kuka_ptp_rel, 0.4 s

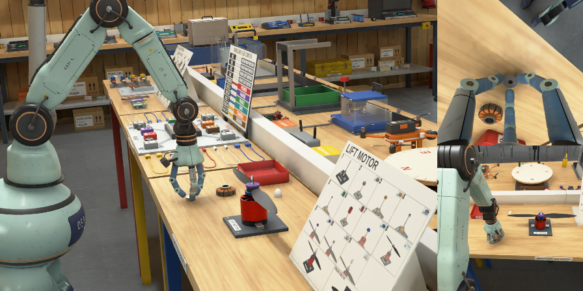R joints -11 26 122 -3 26 -96, 389 81 25, -1 0 -100, -33 94 0, 27, tips 0 -21 146, 19 11 147, -19 10 146. Torso joints 292. Base. Camera 602 -1868 662, -6 97 -25, 100 5 -6

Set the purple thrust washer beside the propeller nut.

PTP_REL {A1 2.45, A2 -8.19, A3 -3.49, A4 1.32, A5 11.53, A6 1.75}
GRIP(50.2)
SET_thumb({thumb_x 0.0, thumb_y -10.0, thumb_z 0.0})
SET_index({index_x 8.1, index_y 4.3, index_z 0.0})
SET_middle({middle_x -6.9, middle_y 5.0, middle_z 0.0})
